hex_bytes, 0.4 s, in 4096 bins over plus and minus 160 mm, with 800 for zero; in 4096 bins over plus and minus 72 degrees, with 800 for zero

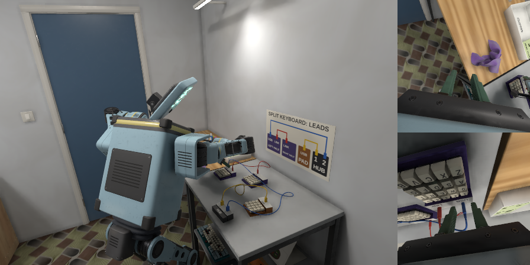R 147 682 1343, 66 71 24, -35 1 94, 34. L -272 547 1413, 27 89 37, 95 -19 -24, 34. Base. Camera 738, -2 31 95, 100 7 0

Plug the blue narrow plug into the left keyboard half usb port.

7987A7568810828801AFE800800800800800800B11800800800
